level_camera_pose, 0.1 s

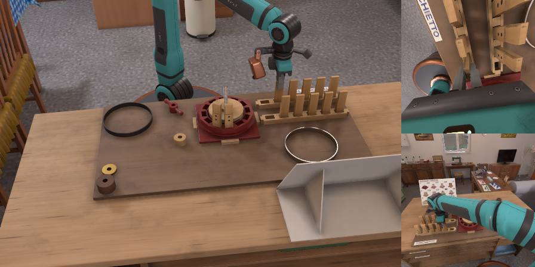R 243 942 1315, 0 100 0, 9 0 -100, 11. Camera 1049, -3 66 75, 100 4 0
R561736579500600500509500400011

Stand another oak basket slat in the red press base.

R561733579500600500509500400000
